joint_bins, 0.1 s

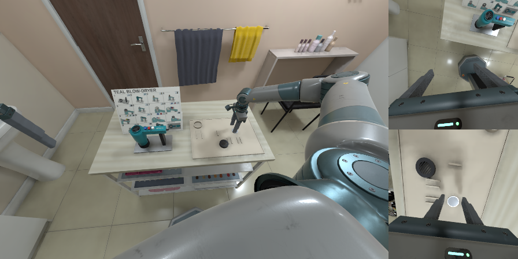R joints 78 67 -110 95 -98 60 -40, 524 -502 894, 0 0 -100, 94 -33 0, 55. L joints -26 130 33 123 121 -71 49, 463 327 1275, 0 0 -100, 0 -100 0, 128. Torso joints 865. Base. Head -24 52. Camera 124 -31 1583, 56 -25 -79, -40 -91 0

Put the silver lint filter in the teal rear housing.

127 129 128 127 129 127 126 109 128 128 128 128 128 128 128 255 128 128 128 128 128 128
